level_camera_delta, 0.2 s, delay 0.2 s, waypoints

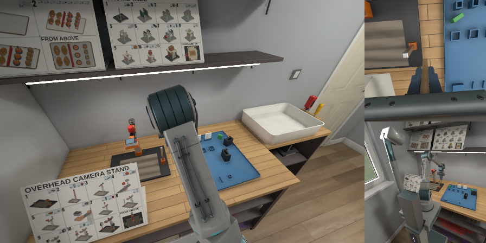R -74 576 575, 0 100 0, 96 0 29, 11. Base. Camera 775, 0 59 81, 100 0 0

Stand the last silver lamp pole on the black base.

R421473426500499500489 B500500500
